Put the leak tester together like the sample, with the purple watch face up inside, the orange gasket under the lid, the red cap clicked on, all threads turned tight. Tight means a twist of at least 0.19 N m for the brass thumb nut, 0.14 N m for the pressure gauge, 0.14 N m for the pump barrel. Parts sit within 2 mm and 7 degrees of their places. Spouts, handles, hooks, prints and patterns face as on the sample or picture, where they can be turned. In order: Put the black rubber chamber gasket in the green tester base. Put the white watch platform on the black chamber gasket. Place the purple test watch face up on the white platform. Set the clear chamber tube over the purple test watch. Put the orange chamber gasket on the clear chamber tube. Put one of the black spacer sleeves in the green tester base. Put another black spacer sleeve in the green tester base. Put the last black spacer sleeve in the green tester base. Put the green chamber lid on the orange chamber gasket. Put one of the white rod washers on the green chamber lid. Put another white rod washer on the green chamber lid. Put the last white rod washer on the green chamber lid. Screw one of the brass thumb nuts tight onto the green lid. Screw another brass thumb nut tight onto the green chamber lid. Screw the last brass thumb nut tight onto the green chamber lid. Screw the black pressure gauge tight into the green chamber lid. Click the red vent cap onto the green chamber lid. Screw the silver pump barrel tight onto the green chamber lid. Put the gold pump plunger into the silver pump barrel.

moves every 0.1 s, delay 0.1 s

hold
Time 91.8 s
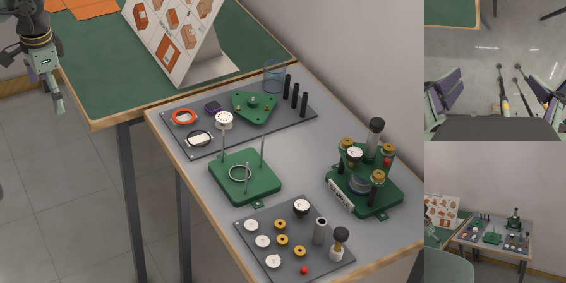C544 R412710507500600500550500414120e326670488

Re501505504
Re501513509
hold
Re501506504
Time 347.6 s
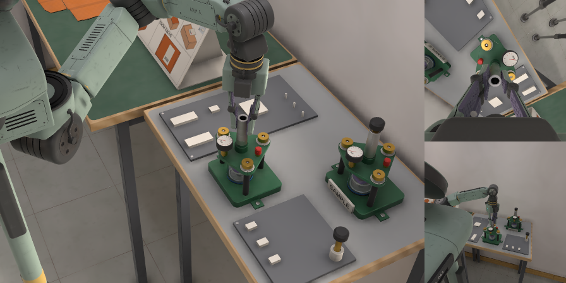C544 R517707484500600500413500548022e459673547

R502500501500554500500e499499500
R502500501500555500500e500500500
R502500501500555499500e500500500
R502500501500555499500e502505501
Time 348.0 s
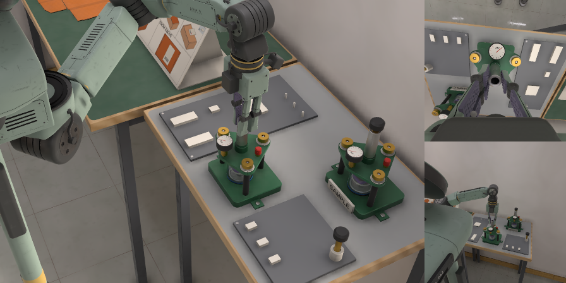C544 R517707484500600500465500594022e459674547

R502500501500555499500e501503500
R502500501500556499500e505508500
R502500500500552499500
R502500500500532499500
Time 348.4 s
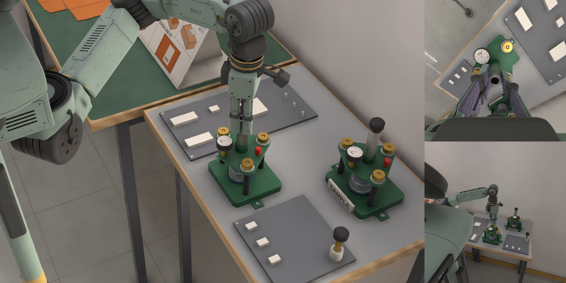C544 R517707484500600500552500586022e461678547

hold
hold
hold
R500500500500500500500
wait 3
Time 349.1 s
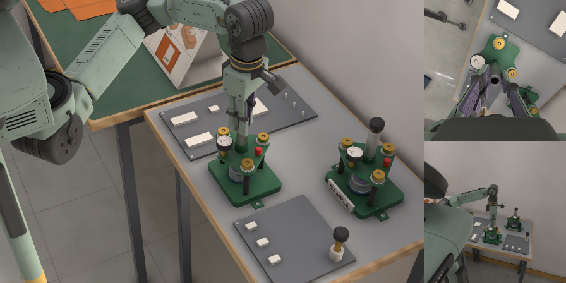C544 R517707484500600500560500580022e462680547

R501500500500499500510e497495500
R502500500500495500500e494490500
R501500501500476500500e491484499
R500500500500457500500e488479498
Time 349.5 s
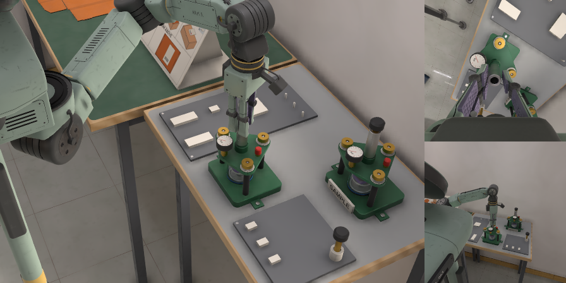C544 R518707484500600500538500593032e460676547

R499500500500448500500
R500500500500447500500e485476496
R500500500500447500500
R500499500500447500500e495492499
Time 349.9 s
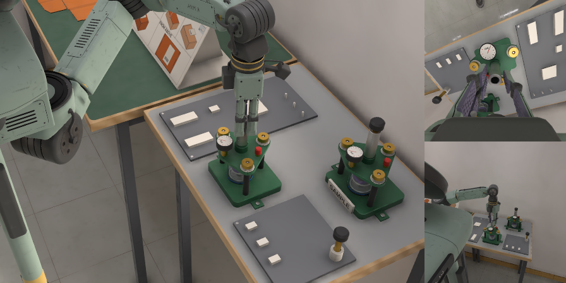C544 R518707484500600500469500595032e454665545

R500499500500447500500e498498500
R500501500500447500500e500501501
R499500500500447500500e501504502
R500500500500446500500e500501501
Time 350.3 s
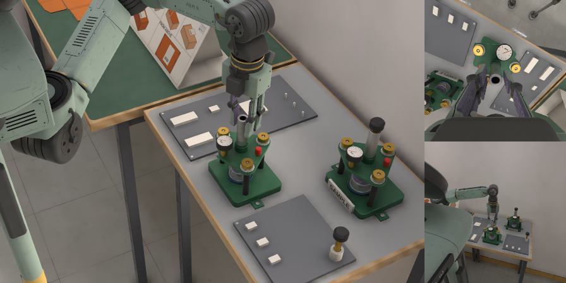C544 R518707484500600500406500534032e454666545

R500500500500446500500e500501500
R500500500500446500500e499498499
R500500500500446500500e500499500
R500499500500446500500e503504501
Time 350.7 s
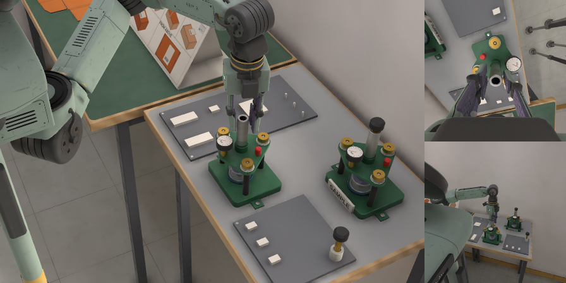C544 R518707484500600500411500455032e454665545

R500500499500446500500e501501500
R501500500500446500500e499499500
R500500500500446500500e500500500
R500500500500446500500e499498499
